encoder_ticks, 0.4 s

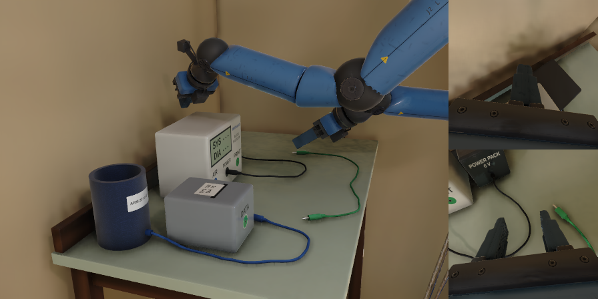R joints -31 -15 114 138 61 54, 481 -128 73, 79 -21 -57, -25 -97 -1, 51. L joints -10 36 69 29 -58 145, 769 2 192, 62 -52 -59, -65 -76 0, 0. Torso joints 685. Base. Camera 251 1019 421, 36 -88 -31, -93 -36 -4
1697,1876,3344,3622,2746,2659,51,1935,2458,2832,2375,1383,3697,0,685,0,0,2048

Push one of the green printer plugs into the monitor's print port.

1785,1791,3396,3629,2695,2653,51,1935,2459,2830,2375,1384,3696,0,685,0,0,2048
